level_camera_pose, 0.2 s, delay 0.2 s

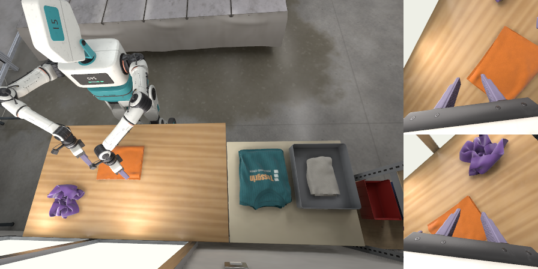R -786 1162 303, 0 95 -31, -71 22 67, 63. L -557 1173 228, 0 98 -21, -68 15 72, 63. Base. Camera 1316, -8 93 36, 100 8 0
R304790326500595469429522567063 L361793307500598479432515572063 B500500500

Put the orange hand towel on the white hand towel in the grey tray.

R307792336500594465414518548063 L357795307500598479419512557063
